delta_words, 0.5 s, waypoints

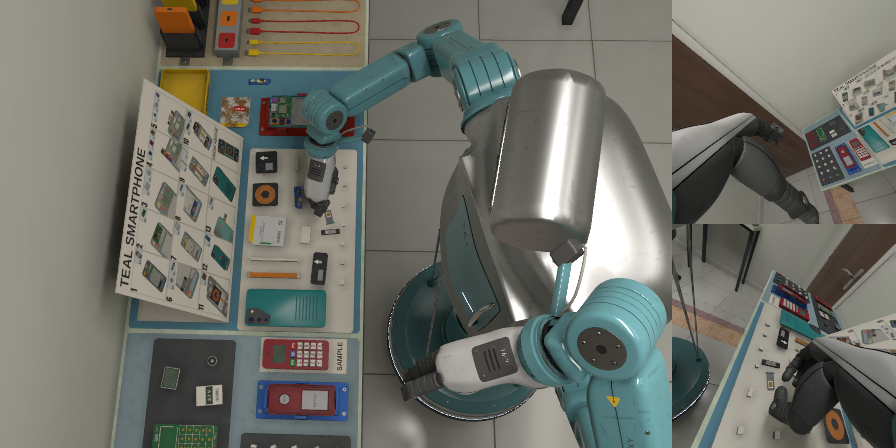R -66 1424 532, 14 99 1, -38 7 -92, 3, tips 17 34 106, 18 60 108, 6 43 74. L 111 813 100, 0 100 0, 97 0 24, 96, tips 15 12 123, 21 -106 124, 4 -106 125. Base. Camera 2296, -3 95 32, 100 4 0

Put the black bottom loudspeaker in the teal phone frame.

R left 5 down 24 near 56 ccw 22 close 1t500500500i500500500m500500500 L right 0 tipaway 0
